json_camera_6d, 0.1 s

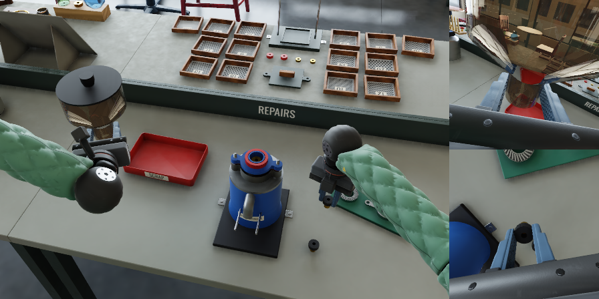R 276 131 1108, 3 69 72, 82 39 -41, 25. L -276 -45 952, -19 -58 79, 98 -17 11, 47. Base. Camera 1016, -4 -69 -72
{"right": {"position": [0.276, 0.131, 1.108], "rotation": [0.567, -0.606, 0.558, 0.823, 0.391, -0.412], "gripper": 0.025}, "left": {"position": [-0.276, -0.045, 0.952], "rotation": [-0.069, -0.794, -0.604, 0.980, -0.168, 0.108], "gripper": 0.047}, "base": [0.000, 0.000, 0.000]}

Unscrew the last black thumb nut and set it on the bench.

{"right": {"position": [0.288, 0.168, 1.141], "rotation": [0.656, -0.560, 0.506, 0.754, 0.452, -0.477], "gripper": 0.000}, "left": {"position": [-0.275, -0.045, 0.952], "rotation": [-0.070, -0.793, -0.605, 0.980, -0.168, 0.108], "gripper": 0.037}, "base": [0.000, 0.000, 0.000]}
